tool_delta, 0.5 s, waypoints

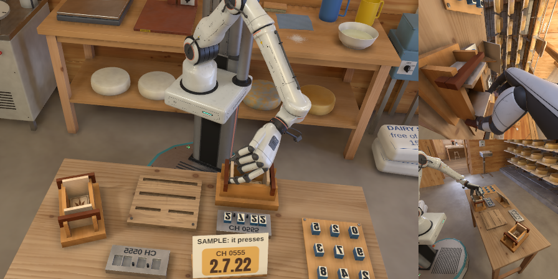R 140 956 940, -76 64 5, -7 0 -100, 48, tips 21 19 177, 21 114 178, 9 64 90, -14 60 80, -31 60 72. Base. Camera 1074, 4 66 75, 100 -6 0

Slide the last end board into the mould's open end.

R502499501500500500502t499499500i499501500m500500500r500500500l501500500 B500500500
